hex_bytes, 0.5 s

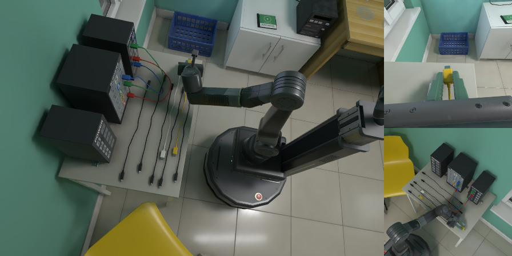R 95 925 692, 2 59 80, 100 0 -3, 17. Base. Camera 1754, 11 93 36, 99 -11 0

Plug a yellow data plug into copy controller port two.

8035B67CDB887F3548FFF800800800
